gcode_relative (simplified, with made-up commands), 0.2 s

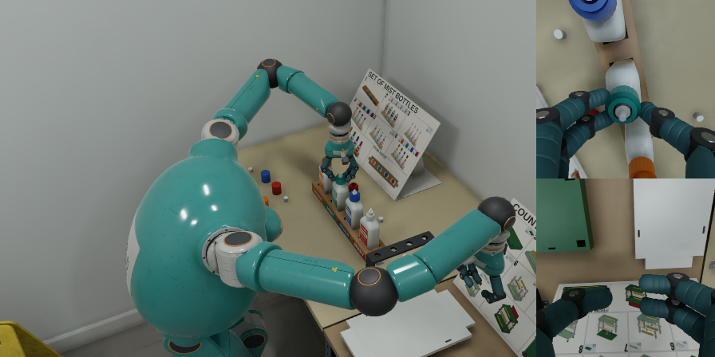R 586 -359 1033, 1 -1 -100, -21 98 -1, 22, tips 0 -20 129, 12 19 131, -12 19 130. L 423 233 934, 1 0 -100, -100 7 -1, 24, tips 0 20 144, 12 -23 147, -12 -18 146. Base. Camera 52 -1117 2078, 8 77 -63, 98 -17 -8

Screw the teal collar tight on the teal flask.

T1 G91 G1 X0.0 Y0.0 Z0.0 A0.0 B0.0 C0.0 S22.4
T2 G91 G1 X0.3 Y-0.3 Z5.2 A0.0 B0.0 C0.0 S27.6
T2 M100 (thumb) 0.0 2.7 0.2
T2 M100 (index) 0.0 -2.5 0.3
T2 M100 (middle) 0.0 -3.4 0.4
